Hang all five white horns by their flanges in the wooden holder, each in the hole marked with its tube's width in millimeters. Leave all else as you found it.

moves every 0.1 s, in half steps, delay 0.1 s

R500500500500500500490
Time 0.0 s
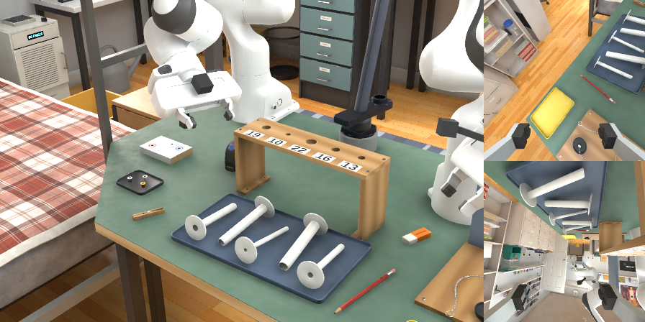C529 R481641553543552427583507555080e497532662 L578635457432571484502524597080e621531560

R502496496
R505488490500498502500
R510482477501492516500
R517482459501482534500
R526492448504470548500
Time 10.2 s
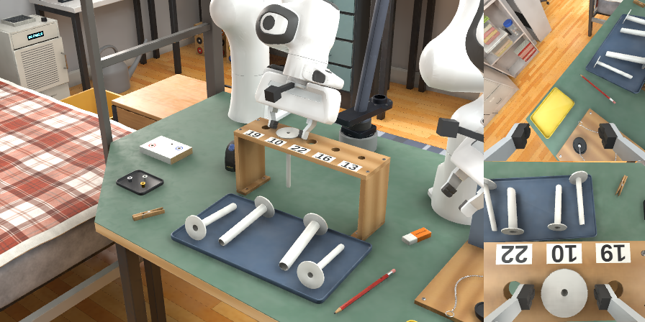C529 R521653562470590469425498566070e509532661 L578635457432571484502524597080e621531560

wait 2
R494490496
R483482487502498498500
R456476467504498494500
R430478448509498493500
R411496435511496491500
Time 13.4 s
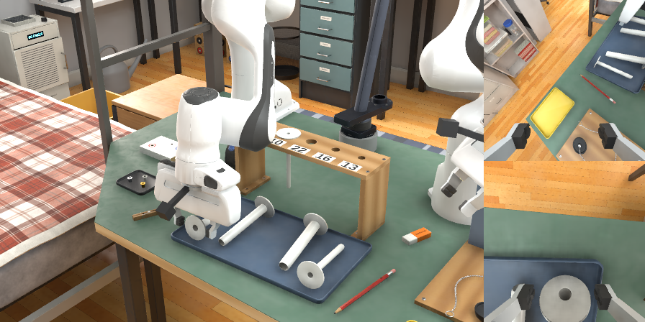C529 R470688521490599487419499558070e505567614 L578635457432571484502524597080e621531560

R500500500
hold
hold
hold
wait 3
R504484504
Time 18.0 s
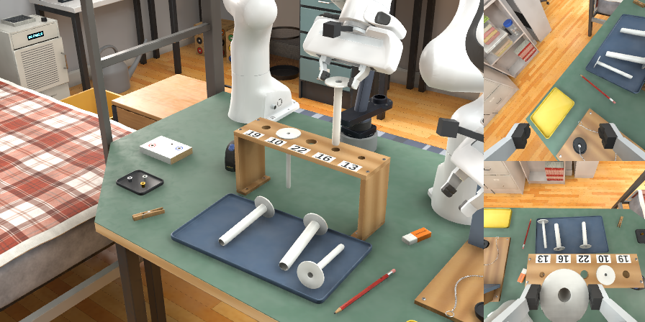C529 R545617542460580456424498565054e526534668 L578635457432571484502524597080e621531560

R500514498
R500512500
R500512500
R500512500
hold
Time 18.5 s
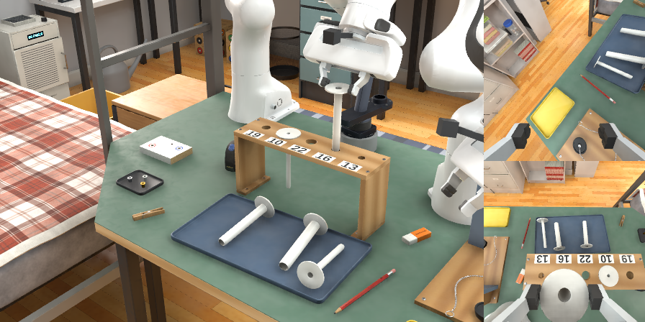C529 R545621542460580456424498566054e529535667 L578635457432571484502524597080e621531560

hold
hold
R500514500
R500532500
R500556500498500500500
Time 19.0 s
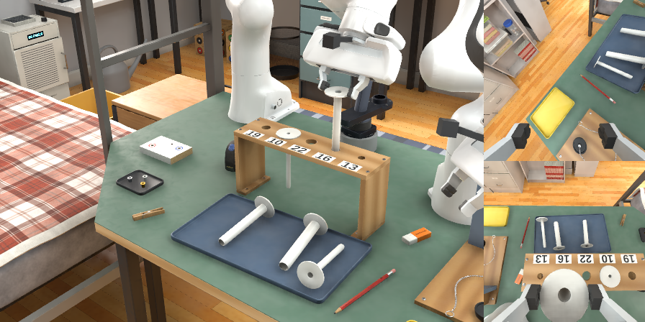C529 R545624542460580456425498566054e531535667 L578635457432571484502524597080e621531560

R500574500
R500586502
R498588502
R498578500
R500564500
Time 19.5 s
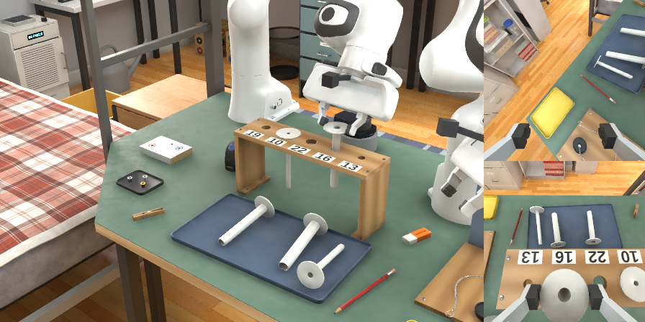C529 R544644542459580456425498566054e544543662 L578635457432571484502524597080e621531560

R500542500
R500522500500500498516
R500508500
hold
hold
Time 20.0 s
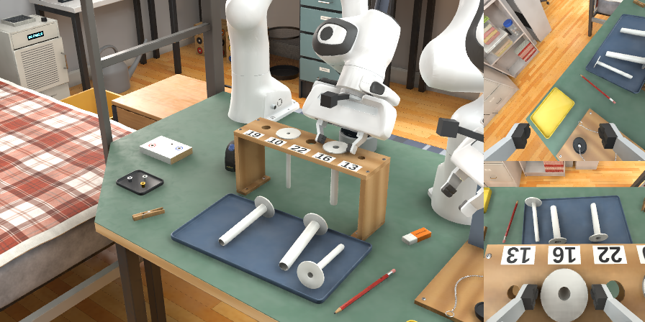C529 R545653542460580456425499566069e549547658 L578635457432571484502524597080e621531560

R500500500
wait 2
R497490492
R493478481502500498500
R483468459509496491500
R475464436513492483500
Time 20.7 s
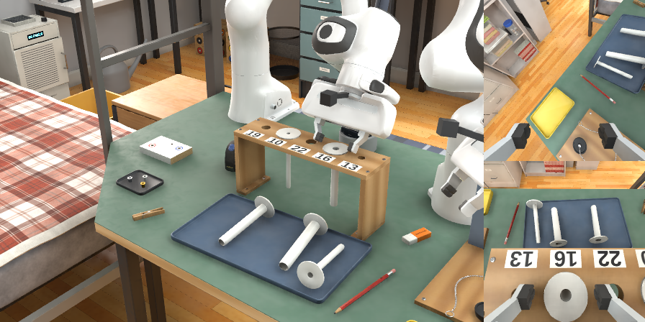C529 R544650540461581456425499566070e547547657 L578635457432571484502524597080e621531560

R464470415516490475500
R463486405518488469500
R458506398519488465500
R460522397519488465500
R464542401517488467500
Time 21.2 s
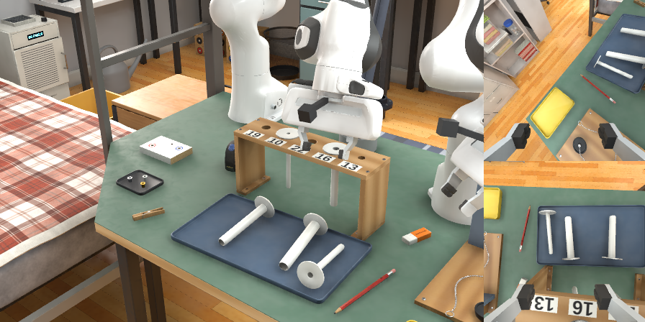C529 R535646518484593467419507559070e531548638 L578635457432571484502524597080e621531561

R467558405514488469500e459580405
R473574412512490473500e465594411
R480584420508492479500
R487582439503494486500
R491572455501498492500
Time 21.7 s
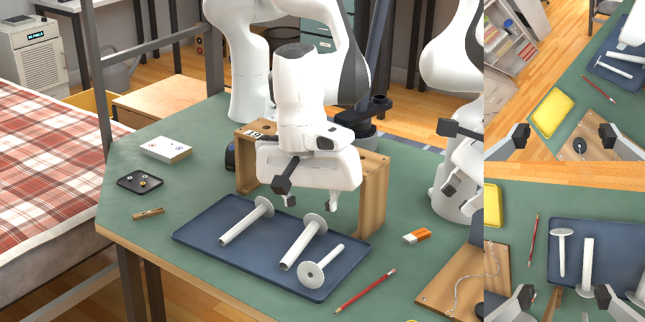C529 R527661493511598481417519552070e520571614 L578635457432571484502524597080e621531560

R498550472
R499532486
R502516494
hold
hold
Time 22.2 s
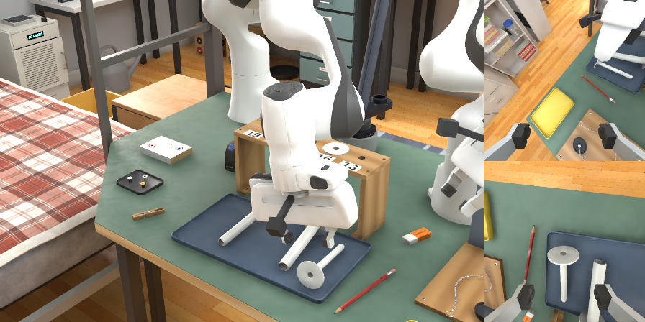C529 R526673486514597481417522551070e517584607 L578635457432571484502524597080e621531560

hold
hold
R500510496
R501522490
R499542484
R500550476
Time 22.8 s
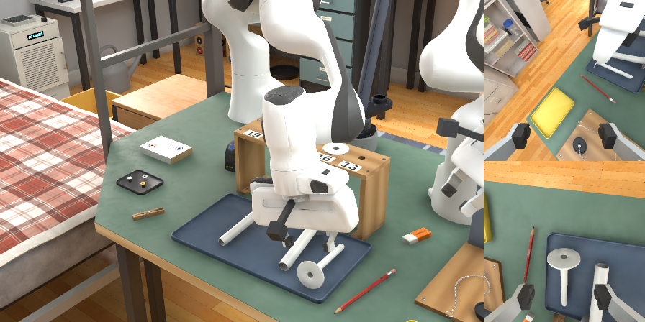C529 R526676485514597481417522551070e517586606 L578635457432571484502524597080e621531560

R500552478
R501542482
R501524486
R499512492
hold
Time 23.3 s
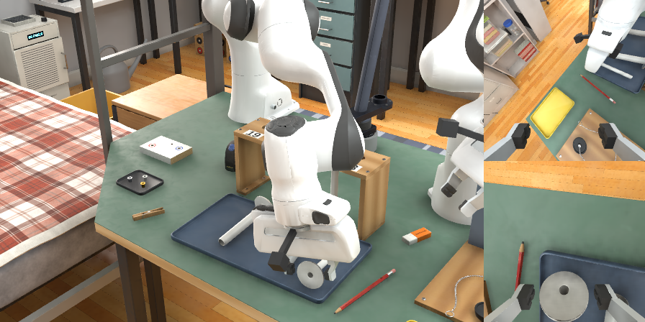C529 R526687480514597481417522552070e516602603 L578635457432571484502524597080e621531560

hold
R500502500500500500475
hold
hold
hold
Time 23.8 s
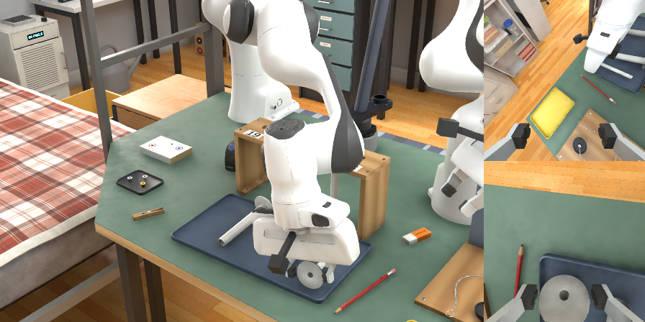C529 R526688479514597481417522551056e515603603 L578635457432571484502524597080e621531560

hold
hold
R500486506500500500490
R501468512
R501438518498500504500
R500418528495502508500
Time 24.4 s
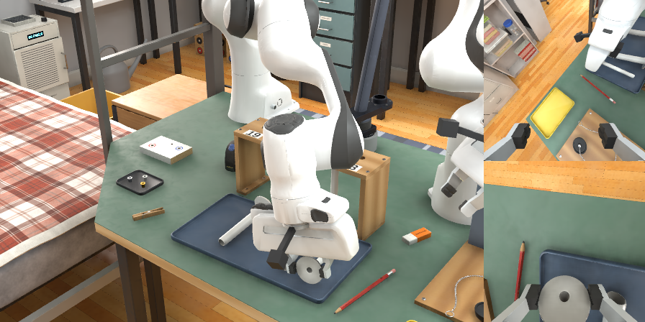C529 R526685481514597480417523551054e516598603 L578635457432571484502524597080e621531560

R498396528491504515500
R496390526486508525500
R498390522482510531500e556418556
R498392520479510534500
R501396518477510538500
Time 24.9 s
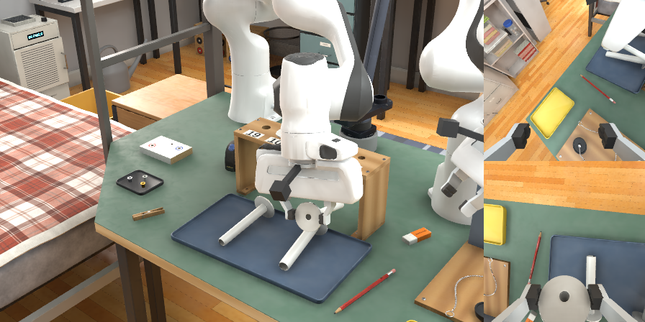C529 R525658488497595469417515554054e525572614 L578635457432571484502523597080e621531560

R505406518473512540500
R514426523473510536500
R520446528477508532500
R520470526484506521500
R518488521493504511500
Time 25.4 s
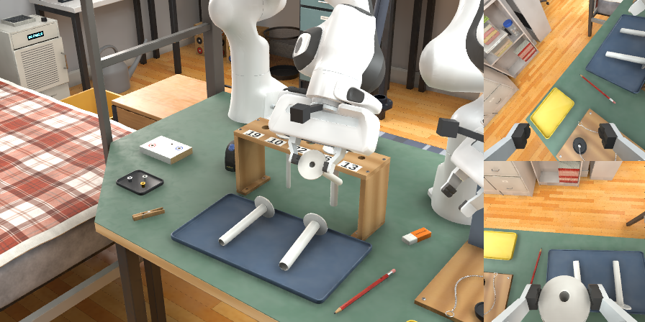C529 R527636494465580451420502559054e541561630 L578635457432571484502523597080e621531560

R514498521
R520494524
R524480530
R527462536502500498500
R535460543506500496500
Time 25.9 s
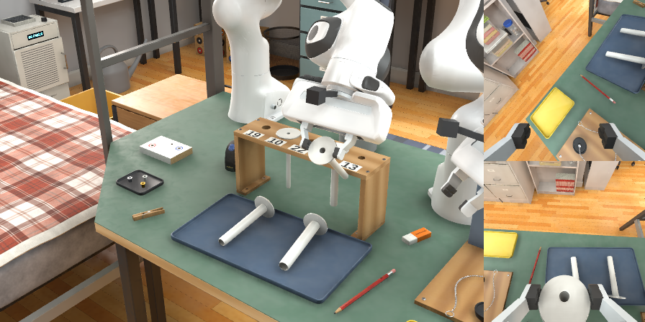C529 R532633501461576449420500561054e546558637 L578635457432571484502524597080e621531560

R537464545
R538470549506500498500
R538474551506500498500e501474544
R538474551506502498500
R538472549506502500500
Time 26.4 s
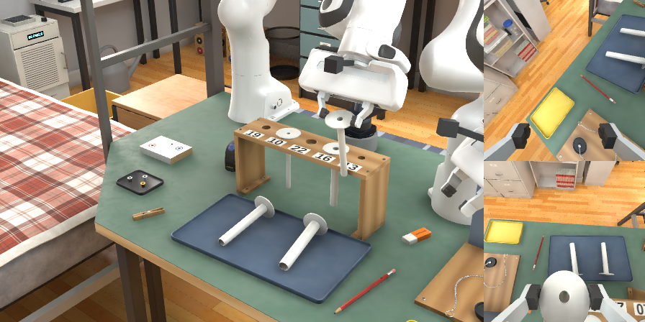C529 R542623513463579451420499560054e545549649 L578635457432571484502523597080e621531560

R536472549
R536478549
R538488549
R536496547
R527500534
